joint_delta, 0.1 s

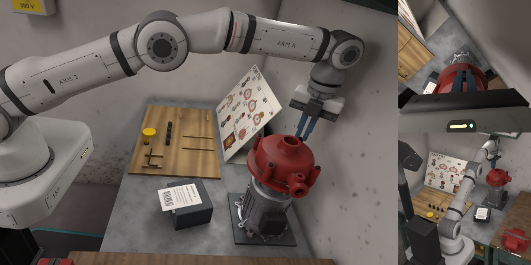R joints -9 59 35 0 86 -53, 784 111 290, 0 0 -100, 88 -48 0, 8. Torso joints 476. Base. Camera 507 -429 637, 1 82 -58, 99 7 11

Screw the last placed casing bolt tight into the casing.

R502505490501505783492
